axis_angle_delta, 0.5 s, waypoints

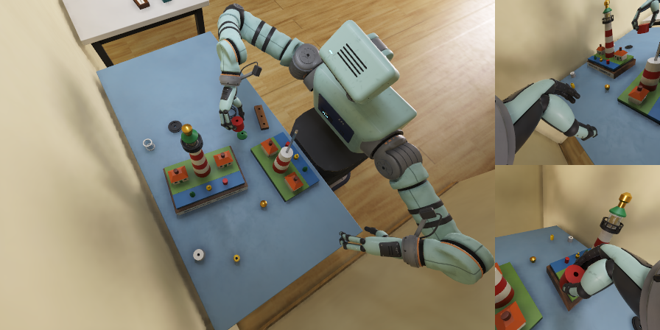R 506 -125 214, -18 46 -87, 93 36 0, 30, tips 13 17 104, 17 59 105, 4 60 105. L 410 332 221, -13 -41 -90, -96 30 0, 60, tips 13 -3 104, 18 -76 105, 3 -75 105. Base. Camera 712 222 819, -24 -31 -92, -85 52 5

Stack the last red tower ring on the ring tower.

right position: -8.0 13.0 11.2; rotation: 0.00 0.00 1.00 29.6; gripper: 1.5; thumb: 0.2 2.8 -0.9; index: 0.0 -1.8 -0.6; middle: 0.1 -1.1 -0.4
left position: 0.0 0.1 0.0; gripper: 6.0; thumb: 0.0 0.1 0.0; index: 0.0 0.1 0.0; middle: 0.0 0.0 0.0
base: 0.0 0.0 0.0
